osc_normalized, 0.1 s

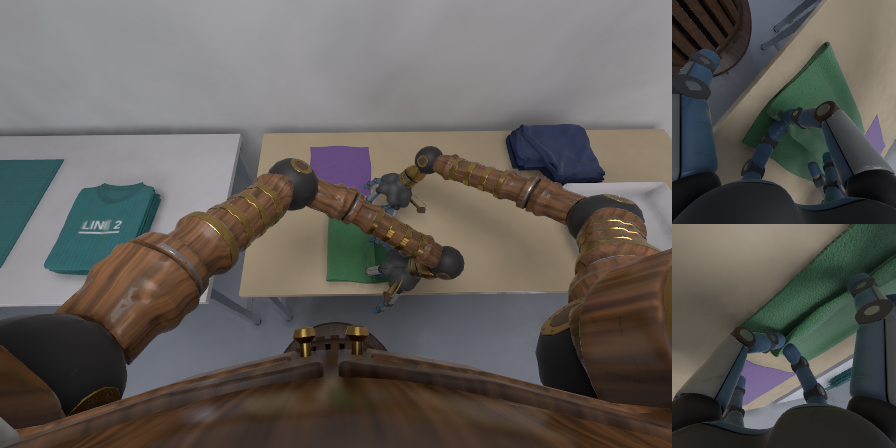R 613 -160 834, -9 50 -86, -9 86 50, 3, tips 0 -11 175, 116 0 177, 0 11 174, -115 0 177. L 369 -139 835, 18 51 -84, -9 86 50, 1, tips 0 12 174, 116 0 177, -1 -9 172, -116 0 177. Base. Camera 101 -6 1705, 47 -1 -89, -3 -100 0

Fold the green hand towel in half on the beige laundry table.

[0.000, -0.001, 0.005, 0.000, 0.000, 0.000, 0.95, 0.000, -0.026, 0.011, 0.060, 0.000, -0.032, 0.000, 0.029, 0.014, -0.053, 0.000, -0.028, -0.001, -0.002, 0.002, 0.000, 0.000, 0.000, 1.00, 0.000, 0.045, 0.022, 0.061, 0.000, -0.033, 0.000, -0.058, 0.035, -0.053, 0.000, -0.032, 0.000, 0.000, 0.000]
